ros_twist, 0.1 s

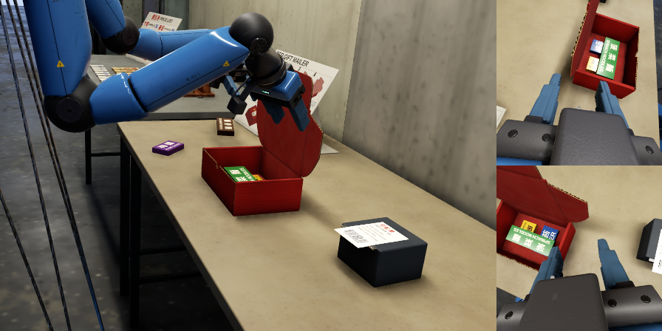R 532 -217 245, 57 34 -75, 50 -87 -2, 50. L 600 219 197, 15 -82 -55, -98 -17 0, 50. Base. Camera 66 -1172 503, 35 88 -32, 93 -35 8

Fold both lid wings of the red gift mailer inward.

right_twist: {linear: {x: 0.104, y: -0.007, z: -0.073}, angular: {x: 0.13, y: -0.12, z: 1.21}}
right_gripper: {position: 0.050}
left_twist: {linear: {x: 0.000, y: 0.000, z: 0.000}, angular: {x: 0.00, y: 0.00, z: 0.00}}
left_gripper: {position: 0.050}
cmd_vel: {linear: {x: 0.004, y: 0.000}, angular: {z: 0.00}}
